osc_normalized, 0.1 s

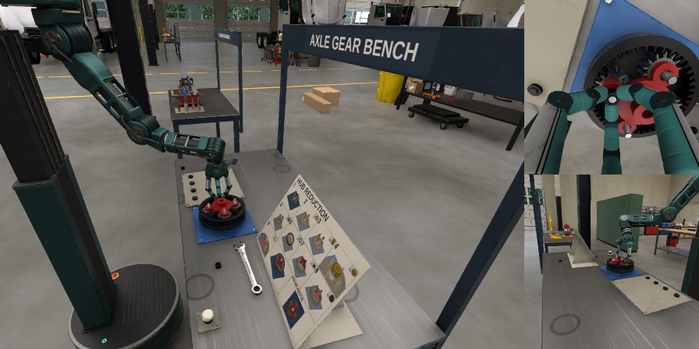R 498 -158 91, 3 -3 -100, -11 -99 2, 13, tips 0 -14 152, 14 8 152, -13 7 152. Base. Camera 344 -1101 708, 30 82 -49, 94 -33 2

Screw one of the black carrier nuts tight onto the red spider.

[0.000, 0.000, 0.000, 0.017, 0.019, -0.347, 0.99, 0.000, 0.000, 0.000, 0.000, 0.000, 0.000, 0.000, 0.000, 0.000, 0.000, 0.000, 0.000]
